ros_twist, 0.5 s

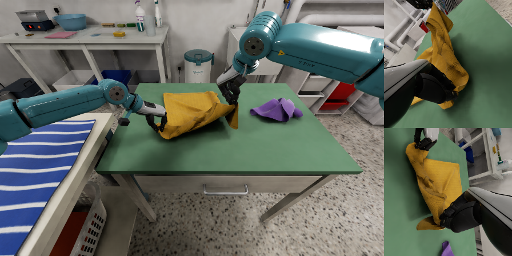R 604 -140 984, 0 -37 -93, 75 62 -25, 0, tips 14 41 124, 22 50 126, 4 47 125. L 596 132 855, 1 0 -100, -47 88 -1, 0, tips 16 -38 126, 23 -52 126, 8 -48 125. Base. Head 0 46. Camera 183 0 1281, 70 0 -72, 0 -100 0

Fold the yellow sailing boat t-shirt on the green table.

right_twist: {linear: {x: -0.053, y: -0.054, z: -0.019}, angular: {x: 0.00, y: 0.00, z: 0.00}}
right_gripper: {position: 0.000}
right_thumb: {thumb_x: 0.000, thumb_y: 0.000, thumb_z: 0.000}
right_index: {index_x: 0.000, index_y: 0.000, index_z: 0.000}
right_middle: {middle_x: 0.000, middle_y: 0.000, middle_z: 0.000}
left_twist: {linear: {x: -0.009, y: 0.019, z: 0.052}, angular: {x: 0.00, y: 0.00, z: 0.00}}
left_gripper: {position: 0.000}
left_thumb: {thumb_x: 0.000, thumb_y: 0.000, thumb_z: 0.000}
left_index: {index_x: 0.000, index_y: 0.000, index_z: 0.000}
left_middle: {middle_x: 0.000, middle_y: 0.000, middle_z: 0.000}
cmd_vel: {linear: {x: 0.000, y: 0.000}, angular: {z: 0.000}}
head: {pan: 0.00, tilt: 0.00}
